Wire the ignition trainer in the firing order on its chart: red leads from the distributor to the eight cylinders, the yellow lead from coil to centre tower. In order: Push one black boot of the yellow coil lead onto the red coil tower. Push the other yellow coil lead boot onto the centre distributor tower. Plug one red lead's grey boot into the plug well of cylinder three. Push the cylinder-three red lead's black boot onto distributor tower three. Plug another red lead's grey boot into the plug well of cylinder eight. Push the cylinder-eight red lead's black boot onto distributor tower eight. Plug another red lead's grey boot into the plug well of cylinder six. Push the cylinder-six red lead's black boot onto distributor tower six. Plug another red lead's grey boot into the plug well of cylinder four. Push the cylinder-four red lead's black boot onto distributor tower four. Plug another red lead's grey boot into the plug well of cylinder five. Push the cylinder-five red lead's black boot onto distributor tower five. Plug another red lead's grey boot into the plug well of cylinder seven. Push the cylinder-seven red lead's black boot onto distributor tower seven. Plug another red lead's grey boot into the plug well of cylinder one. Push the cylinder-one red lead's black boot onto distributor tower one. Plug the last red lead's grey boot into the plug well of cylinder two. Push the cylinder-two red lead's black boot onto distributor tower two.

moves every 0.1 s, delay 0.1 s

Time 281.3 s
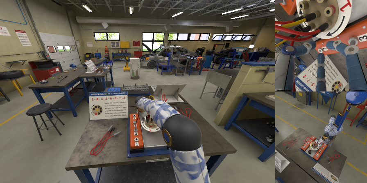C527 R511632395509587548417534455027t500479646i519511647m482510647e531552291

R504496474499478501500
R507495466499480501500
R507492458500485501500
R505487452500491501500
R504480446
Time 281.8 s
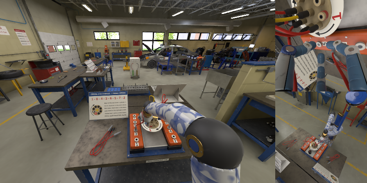C528 R513634380495587549435534432027t500479646i519511647m482510647e539545276

R501495494501500500500
R500493500 B500500500
hold
hold
hold
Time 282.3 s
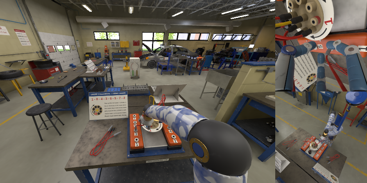C528 R514636379499588547434535434027t500479646i519511647m482510647e538546278

hold
R499490492
R499491492
R499491493
R499492493
R499492494
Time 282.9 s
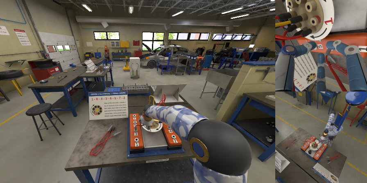C527 R514636379498588548434535433027t500479646i519511647m482510647e538546279

R499493494
R499493495
R499494495
R499494495
R499494495
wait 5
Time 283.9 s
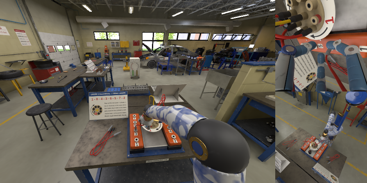C527 R513637380497588548435535433027t500479646i519511647m482510647e538546280

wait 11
R502496491498505500500
R503499488495511500500
R503501487493514500500
R505502487493514499500
R505502488493514499500
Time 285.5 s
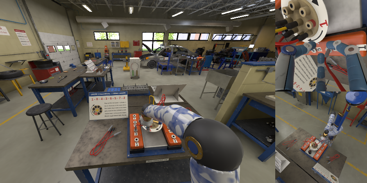C527 R515638377505591540425530442027t500479646i519511647m482510647e535547282

R504503489493514499500
R504504490492515499500
R505506490492515499500
R505508491493515499500
R506511492493515498500
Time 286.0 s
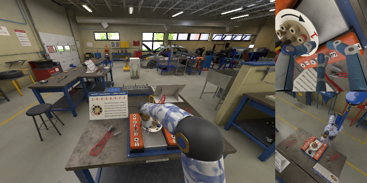C527 R517642372516596524412525460027t500479646i519511647m482510647e532550288

R507512494492515498500
R507514494492515498500
R507514494492515498500
R507514495492515498500
R507514495492516498500
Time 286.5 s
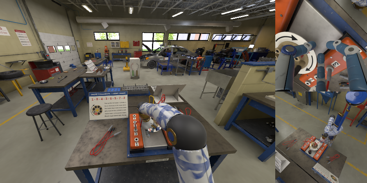C527 R521649368523597505405524482027t500479646i519511647m482510647e530556296

R507515495492516498500
R507515495491515498500
R507514496491514499500
R505508497495509499500
R502503498498504499500
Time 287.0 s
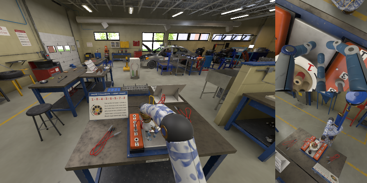C527 R525656365524596485403525504027t500479646i519511647m482510647e529562304

hold
R499500501
hold
hold
R507499494504496504500
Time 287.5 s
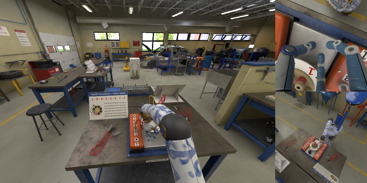C527 R525656365524596484403525506027t500479646i519511647m482510647e529563304

R514498489508493508500
R518496484511492510500
R516496485511492510500
R514494484510492510500
R513490483509492510500
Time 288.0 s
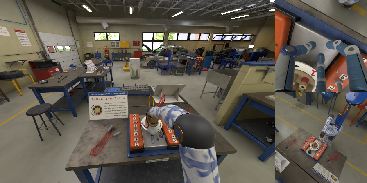C527 R531655360510599501401510496027t500479646i519511647m482510647e539550289

R511484482509493509500
R509481481508493509500
R508479480508493509500
R509480481508494508500
R505487488505496505500
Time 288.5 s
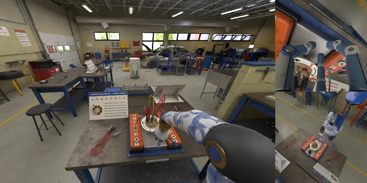C527 R536648351494599516401497484027t500479646i519511647m482510647e544543272

hold
hold
hold
hold
hold
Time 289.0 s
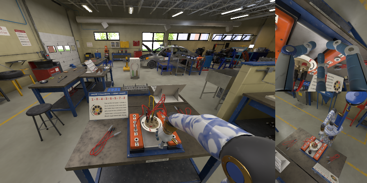C527 R537644348489597520402493481027t500479646i519511647m482510647e544541266

hold
hold
B500501500
B500505500
B499511500
B499518500
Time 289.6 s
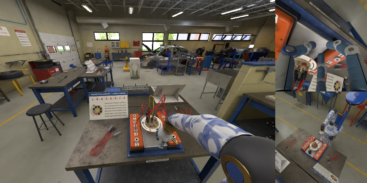C527 R536644348489597520402493481027t500479646i519511647m482510647e543541267

B499524500
R500500500 B499530499
B498535499
B498540500
B498543500
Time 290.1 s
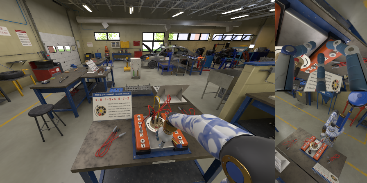C527 R537644348489597520402493481027t500479646i519511647m482510647e544541266

B498547499
B498550499
B498552499
B498552499
B498553499
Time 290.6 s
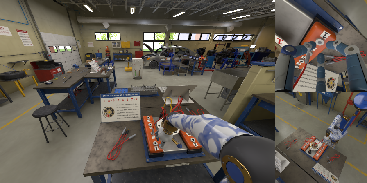C527 R537644348490597520402493481027t500479646i519511647m482510647e544541266

B498553500
B498551500
B498548499
B498545499
B498541500
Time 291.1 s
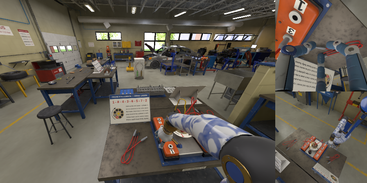C527 R537644348489597520402493481027t500479646i519511647m482510647e542541267

B498537500
B498532499
B499526499
B499520500
B499514500
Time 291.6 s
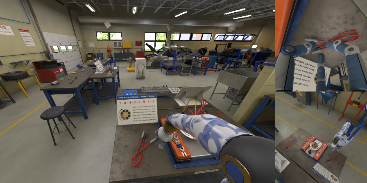C527 R537644348490597520402494481027t500479646i519511647m482510647e544541267

B500507500
hold
hold
hold
hold
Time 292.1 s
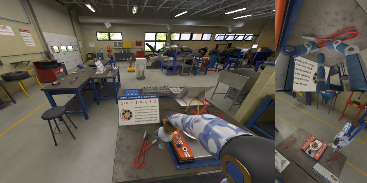C527 R537644348489597520402493481027t500479646i519511647m482510647e544541266

hold
R498501504t500499500m499501500
R487508522497504502500t500494500i505503500m495503500
R474516543494509503500
R467523554493515502500i504502500
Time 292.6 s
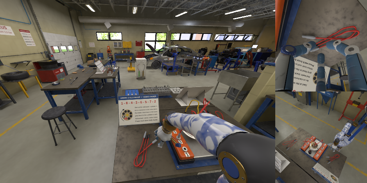C527 R533646354488598517402491485032t500476646i521512647m479512647e544545278

R465525553493519501500
R467528551495521499500
R470533550496522497500
R474539549498521495500
R479540544500517494500
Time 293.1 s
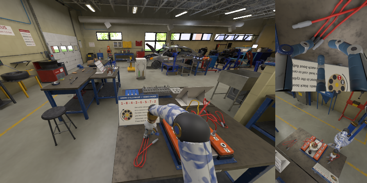C527 R517661381495599508402493521038t500473646i523513647m477513647e533565307

R488527528501510496500
hold
R501500501
hold
R499502501
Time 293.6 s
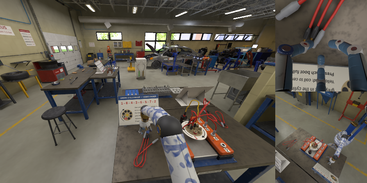C527 R513670391500600509405497532038t500473646i523513647m477513647e529573314

R495513500
R491525500500499500500
R493527500
R498519502
R502511504501500500500
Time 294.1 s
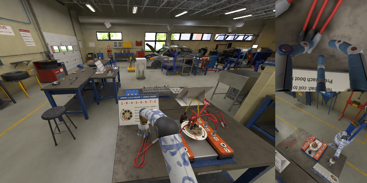C527 R510680391500600509405497532038t500473646i523513647m477513647e527578317

R502507507
R503507508
R504507508
R505507506
R504505503t500498501
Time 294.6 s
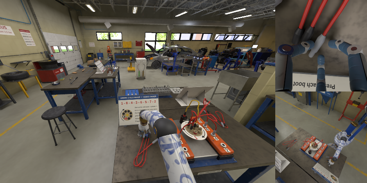C527 R511683394500600509405497532037t500474646i523513647m477513647e527582319

R503504501
hold
Rt500498501
hold
R501503500
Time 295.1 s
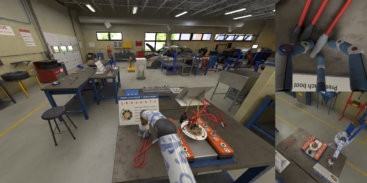C527 R512684395500600509405497532038t500473647i523514646m477513647e528583320

R500499496499498500500i500499501
R499497493498497500500
R498499490498497500500
R498502490
R499503493t500501500
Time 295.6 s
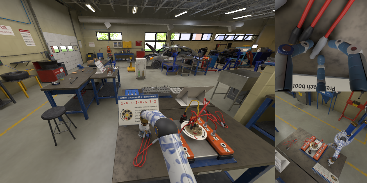C527 R512684392500600507404498528039t500472647i523513647m477513647e528581319

Ri501501500
Rt500501499
hold
R499502500t500504500i499499501m503499500
Rt500509500i494496501m508496500
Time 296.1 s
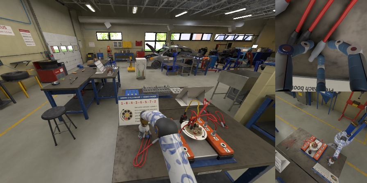C527 R512684391500600507404498528037t500473646i522513646m477513647e528580319

Rt500511500i491495501m511494500
Rt500511500i490494500m511494500
Rt500504498i494497497m506496496
Rt500513492i484491489m516489488
Rt500522486i475485480m525483479
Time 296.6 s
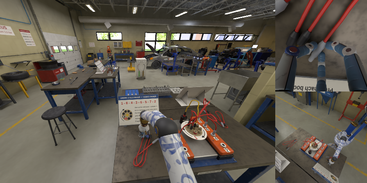C527 R511684391500600507404498528019t500482647i515509646m486510646e528581319

Rt500523485i477484481
Rt500525485i482484486m516486488
Rt500524486i487486490m517486486
Ri487486490
Rt500522487i487485490
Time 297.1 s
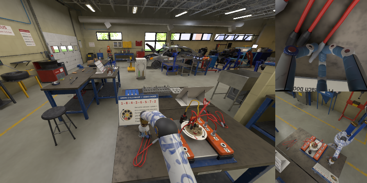C527 R511684391500600507404498528006t500485644i507507641m495507641e528581319

R500500500t500521488i481487485
hold
hold
hold
R500491500
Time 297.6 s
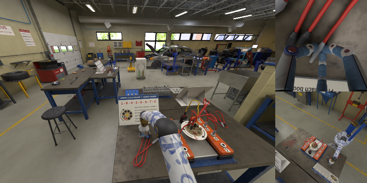C527 R511684391500600507404498528006t500485645i507507642m496507641e528581319

R500481500
R501474499
R501471499
R500465497501500501500
R499458494503500501500e501475481
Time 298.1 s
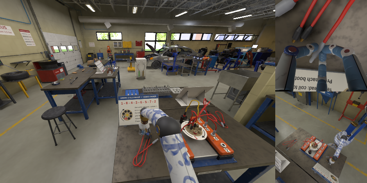C527 R511673390499600507404497528006t500485645i507507642m496507641e529574314

R500452492503500501500e501472477
R500450491503500501500
R500449492503500501500
R500449491503500501500
R499449491504500501500
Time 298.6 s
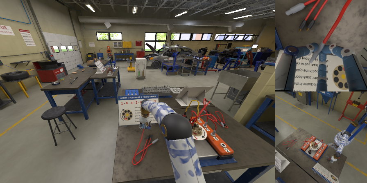C527 R511648386497599514404493528006t500485645i507507642m496507641e531560301

R499450491504500501500
R500449491503500501500
R500448492503500501500
R500449492503500501500
R499450491504500501500
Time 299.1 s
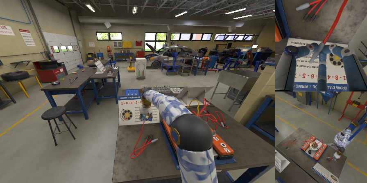C527 R511621382496598522404490527006t500485645i507507642m496507641e534551289

R499449491504500501500
R499449491503500501500
R500449492503500501500
R500449491503500501500
R500449491504500501500
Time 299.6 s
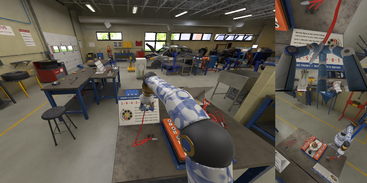C527 R511594377494596528405486527006t500485645i506507642m496507641e535547282

R499449491504500501500
R499450491504500501500
R499453492503500501500
R500471495
R500489499
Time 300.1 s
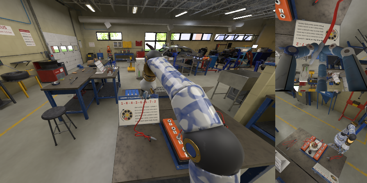C527 R510568373492593535405482525006t500485645i506507642m496507641e534547281

R501499500500500500500
hold
hold
hold
hold
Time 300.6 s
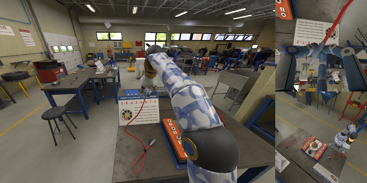C527 R510568373492593535405482525006t500485645i506507641m496507641e534547281

R500500500
hold
hold
hold
hold
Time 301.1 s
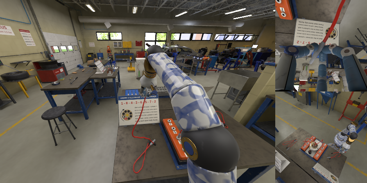C527 R510568373492593535405482525006t500485645i506507641m496507641e534547281

hold
hold
hold
hold
hold
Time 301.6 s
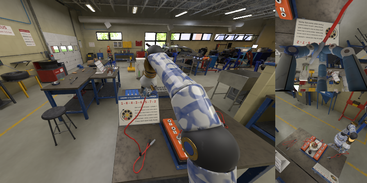C527 R510568373492593535405482525006t500485645i506507641m496507641e534547281

hold
hold
hold
hold
hold
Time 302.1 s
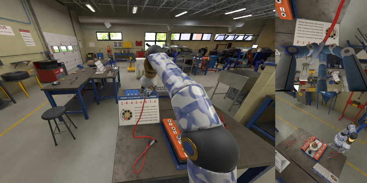C527 R510568373492593535405482525006t500485645i506507641m496507641e534547281

hold
hold
hold
hold
hold
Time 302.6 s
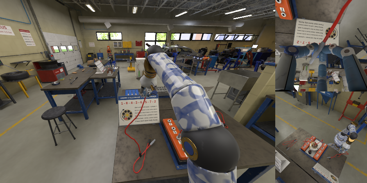C527 R510568373492593535405482525006t500485645i506507641m496507641e534547281

hold
hold
hold
hold
hold
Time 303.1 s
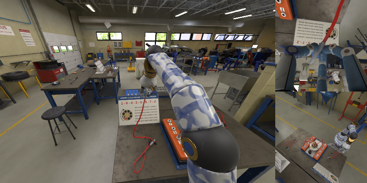C527 R510568373492593535405482525006t500485645i506507641m496507641e534547281

hold
hold
hold
hold
hold
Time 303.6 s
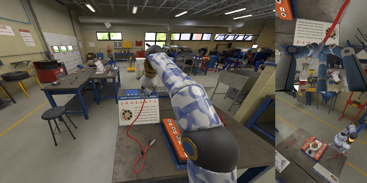C527 R510568373492593535405482525006t500485645i506507641m496507641e534547281

hold
hold
hold
hold
hold
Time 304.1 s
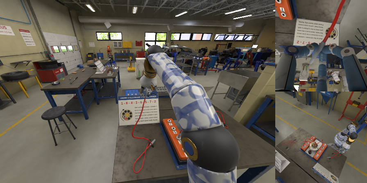C527 R510568373492593535405482525006t500485645i506507641m496507641e534547281

hold
hold
hold
hold
hold
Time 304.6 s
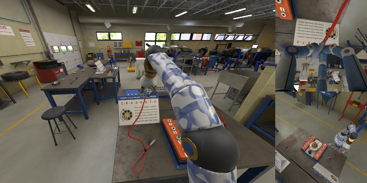C527 R510568373492593535405482525006t500485645i506507641m496507641e534547281

hold
hold
hold
hold
hold
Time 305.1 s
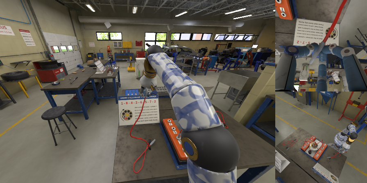C527 R510568373492593535405482525006t500485645i506507641m496507641e534547281

hold
hold
hold
hold
hold
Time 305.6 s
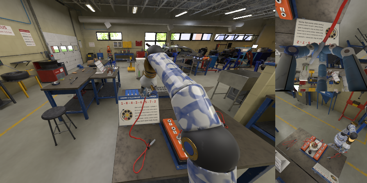C527 R510568373492593535405482525006t500485645i506507641m496507641e534547281

hold
R506509505502511509500
R512519510504523518500
R515521511504528523500
R513520512505528524500
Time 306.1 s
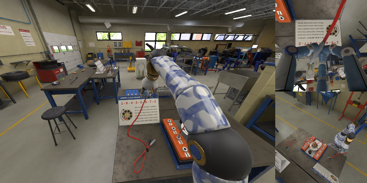C527 R513573376485590541416467543006t500485645i506507641m496507641e538544275

R511519512505527524500
R510518511505527524500
R511517510504527525500
R511517509504527525500
R511517508504527524500
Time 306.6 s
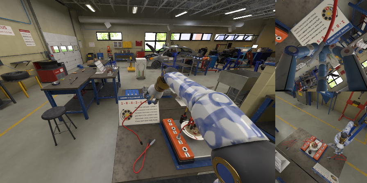C527 R518582382473578556460438568006t500485645i506507641m496507641e541541266

R510517507503527524500
R510517506503527525500
R510518505504527525500
R510518503504527524500
R510518502503527524500
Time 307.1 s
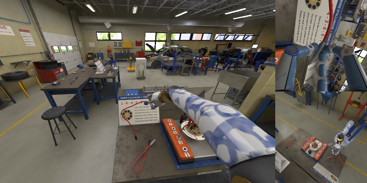C527 R523591386474560575531431566006t500485645i506507642m496507641e542540259

R510518500504527524500
R510519499504527523500
R510519498504528522500
R510519497505528522500
R511521494506529521500
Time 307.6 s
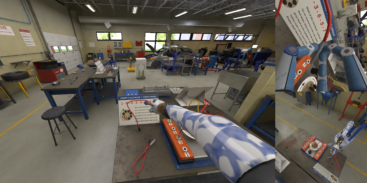C527 R529601387493547588582453532006t500485645i507506642m496507641e541540257

R511521492507529520500
R511522490508530518500
R512523489509531517500
R512523486510531515500
R513524484511532513500
